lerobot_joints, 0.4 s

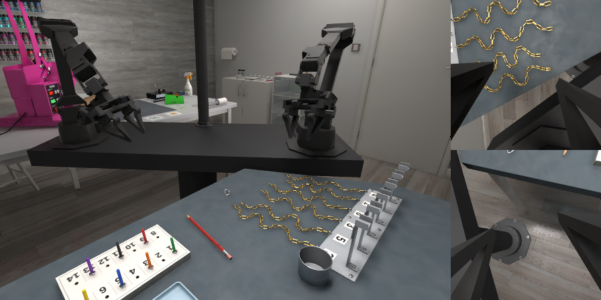R joints 44 6 108 33 42 122, 336 -100 962, 6 57 -82, 99 -15 -2, 66. L joints 30 -33 143 -4 52 155, 265 366 946, 29 -10 -95, -81 -56 -19, 66. Camera 974 209 1180, -92 -8 -37, -9 100 0
{"right_j1.pos": 43.9, "right_j2.pos": 6.2, "right_j3.pos": 108.1, "right_j4.pos": 33.4, "right_j5.pos": 42.2, "right_j6.pos": 122.2, "right_grip.pos": 100, "left_j1.pos": 29.6, "left_j2.pos": -33.2, "left_j3.pos": 143.4, "left_j4.pos": -3.9, "left_j5.pos": 51.9, "left_j6.pos": 155.0, "left_grip.pos": 100}

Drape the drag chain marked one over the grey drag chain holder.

{"right_j1.pos": 43.9, "right_j2.pos": 6.2, "right_j3.pos": 108.1, "right_j4.pos": 33.4, "right_j5.pos": 42.2, "right_j6.pos": 122.2, "right_grip.pos": 100, "left_j1.pos": 55.2, "left_j2.pos": -8.1, "left_j3.pos": 143.0, "left_j4.pos": -28.4, "left_j5.pos": 55.4, "left_j6.pos": 144.9, "left_grip.pos": 100}
